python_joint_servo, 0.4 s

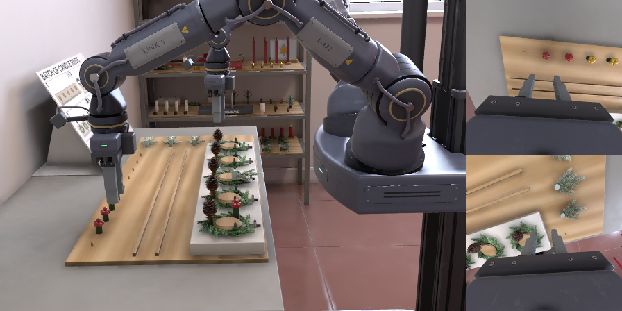R joints 0 23 -8 112 -24 45 22, 413 -271 108, 0 0 -100, -22 -97 0, 30. L joints 8 50 5 66 -26 65 6, 597 276 91, -1 0 -100, -1 -100 0, 38. Torso joints 451. Base. Camera 373 1280 459, 0 -96 -29, -100 0 -2
right.servo_j([0.000, 0.407, -0.147, 1.953, -0.411, 0.780, 0.384])
right.gripper.move(0.030)
left.servo_j([0.142, 0.881, 0.087, 1.154, -0.462, 1.130, 0.113])
left.gripper.move(0.038)
torso.move(0.451)
base.move(0.000, 0.000, 0.000)

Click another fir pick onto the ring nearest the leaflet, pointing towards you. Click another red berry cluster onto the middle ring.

right.servo_j([0.191, 0.499, -0.134, 1.902, -0.436, 0.681, 0.033])
left.servo_j([0.140, 1.023, 0.083, 0.958, -0.458, 1.167, 0.082])
